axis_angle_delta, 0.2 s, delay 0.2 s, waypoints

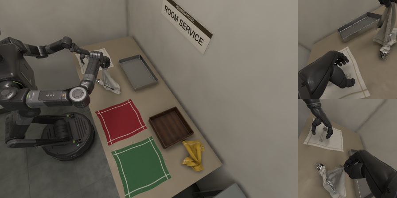R 538 12 1007, 0 0 -100, 51 86 0, 0, tips 14 48 121, 21 57 126, 3 56 125, -13 51 122, -28 53 110. L 450 237 902, -1 -23 -97, -100 0 1, 60, tips 15 -10 124, 21 -84 125, 4 -85 125, -13 -85 122, -28 -87 109. Base. Camera 403 -901 1875, 31 47 -82, 89 -45 8

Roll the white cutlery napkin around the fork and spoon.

right position: -0.2 0.1 0.6; rotation: 0.06 -0.04 -1.00 2.2; thumb: 0.5 2.1 -1.1; index: -0.1 -1.7 -0.7; middle: 0.1 -0.8 -0.4; ring: 0.0 0.0 0.0; little: 0.0 0.1 0.0
left position: 0.0 0.0 0.1; rotation: 0.72 -0.69 0.08 0.9; gripper: 6.0; thumb: 0.0 0.1 0.0; index: 0.0 -0.1 0.0; middle: 0.0 0.0 0.0; ring: 0.0 0.0 0.0; little: 0.0 0.0 0.0
base: 0.0 0.1 0.0
